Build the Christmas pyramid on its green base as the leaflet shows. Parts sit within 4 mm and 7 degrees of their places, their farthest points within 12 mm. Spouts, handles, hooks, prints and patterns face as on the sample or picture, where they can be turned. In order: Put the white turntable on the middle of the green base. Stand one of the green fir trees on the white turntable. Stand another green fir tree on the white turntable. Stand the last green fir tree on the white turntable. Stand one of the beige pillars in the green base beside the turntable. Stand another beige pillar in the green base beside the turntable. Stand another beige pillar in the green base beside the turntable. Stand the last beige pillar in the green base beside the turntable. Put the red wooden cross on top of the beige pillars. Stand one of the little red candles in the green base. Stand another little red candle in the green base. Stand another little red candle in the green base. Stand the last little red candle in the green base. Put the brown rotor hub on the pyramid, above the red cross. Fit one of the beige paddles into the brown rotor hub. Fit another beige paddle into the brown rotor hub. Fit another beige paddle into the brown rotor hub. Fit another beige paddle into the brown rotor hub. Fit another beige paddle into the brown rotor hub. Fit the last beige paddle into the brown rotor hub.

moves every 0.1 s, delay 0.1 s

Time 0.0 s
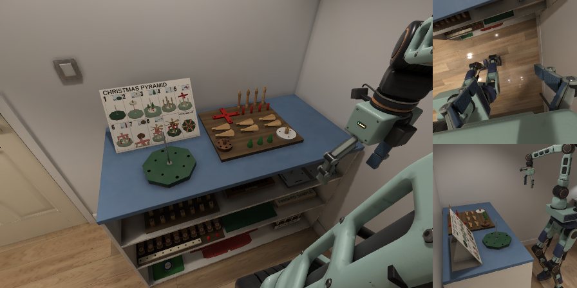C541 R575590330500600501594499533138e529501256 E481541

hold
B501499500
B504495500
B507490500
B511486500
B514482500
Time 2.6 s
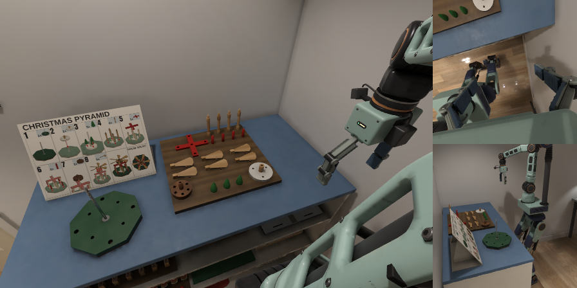C541 R575590329500600500594500533138e530501257 E481541

hold
hold
hold
hold
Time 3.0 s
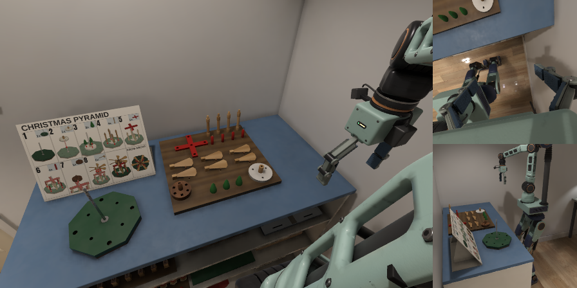C541 R575590330500600500594499533138e529501256 E481541

E500494
E500475
E500446
E506418
E552436
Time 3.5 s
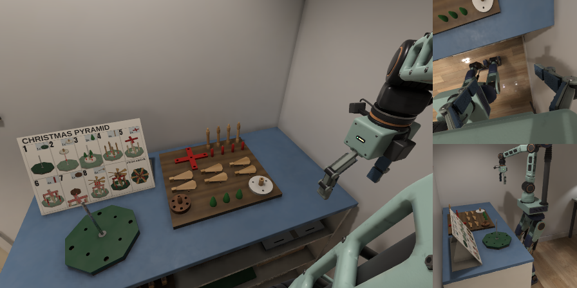C533 R575593328500600500594499533138e529504255 E481533

E599463
E607512
E572563
E534591
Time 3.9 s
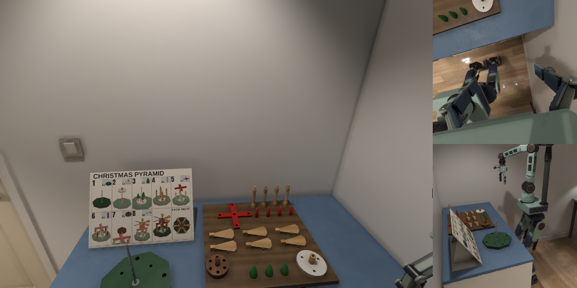C526 R605596294501600500600499499138e537507241 E501526

E511592
E503566
hold
hold
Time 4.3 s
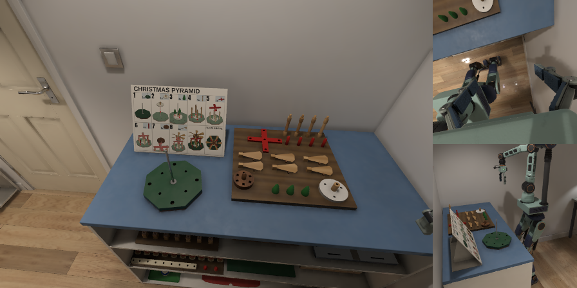C546 R610588290501600500600499491138e538499242 E505546

hold
hold
hold
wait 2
R500496502
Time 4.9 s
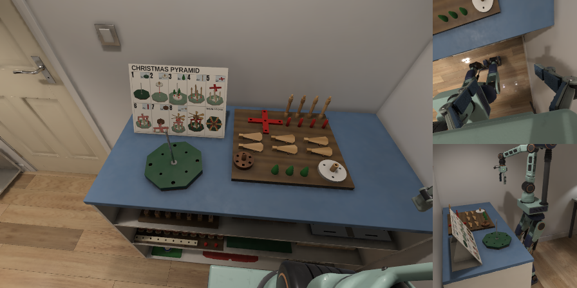C548 R610587290501600500600499491138e538498242 E505548

R500494506501500500500
R500499514503500500500
R500508523504500500460
R499519532506500499460
